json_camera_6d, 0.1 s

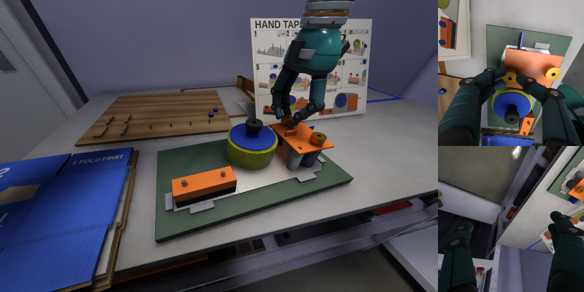R 331 -20 -9, 26 58 77, -66 -48 58, 126, tips 0 -75 146, 12 74 147, -12 74 147. L 152 -66 315, 0 76 64, 36 60 -71, 15, tips 0 17 145, 12 -15 146, -12 -15 146. Base. Head 28 40. Camera 253, 0 -77 -64
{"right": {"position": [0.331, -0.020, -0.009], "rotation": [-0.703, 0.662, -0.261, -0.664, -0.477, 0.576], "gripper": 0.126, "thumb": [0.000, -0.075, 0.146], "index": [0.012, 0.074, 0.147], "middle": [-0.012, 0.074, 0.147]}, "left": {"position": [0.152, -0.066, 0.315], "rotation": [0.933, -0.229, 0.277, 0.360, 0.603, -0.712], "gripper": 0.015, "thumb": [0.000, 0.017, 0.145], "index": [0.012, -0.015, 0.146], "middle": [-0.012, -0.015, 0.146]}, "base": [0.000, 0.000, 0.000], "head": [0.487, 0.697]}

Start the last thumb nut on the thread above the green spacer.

{"right": {"position": [0.331, -0.020, -0.009], "rotation": [-0.702, 0.662, -0.261, -0.664, -0.477, 0.576], "gripper": 0.126, "thumb": [0.000, -0.075, 0.146], "index": [0.012, 0.074, 0.147], "middle": [-0.012, 0.074, 0.147]}, "left": {"position": [0.150, -0.066, 0.315], "rotation": [0.992, 0.091, -0.092, -0.129, 0.641, -0.756], "gripper": 0.000, "thumb": [0.000, 0.006, 0.140], "index": [0.012, -0.007, 0.144], "middle": [-0.012, -0.008, 0.143]}, "base": [0.000, 0.000, 0.000], "head": [0.487, 0.696]}
